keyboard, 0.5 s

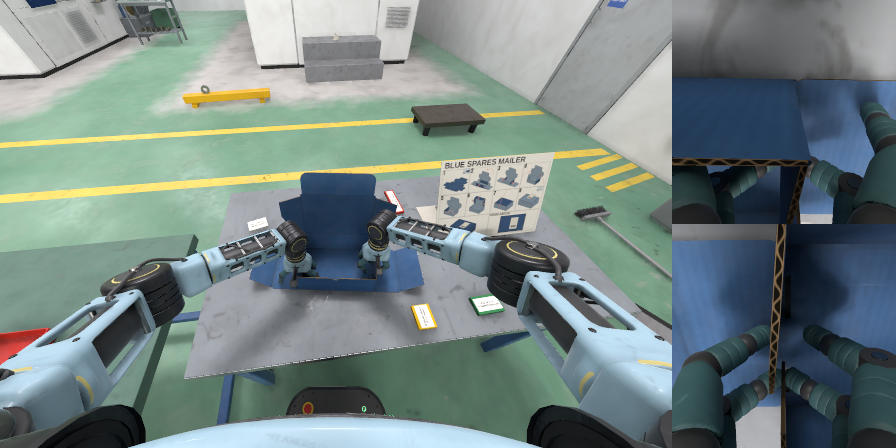R 124 680 385, 0 100 1, -100 0 3, 22, tips 19 -16 131, 19 23 131, -19 6 125, -19 -7 125. L -117 692 353, -1 100 0, -100 -1 2, 112, tips 18 67 130, 19 -67 131, -19 -6 123, -19 7 124. Base. Head 0 50. Camera 706, 0 76 64, 100 0 0

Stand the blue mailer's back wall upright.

R> x22 thumb 0 28 -14 index 0 -21 -10 L> thumb 0 -1 1 index 0 -5 -3
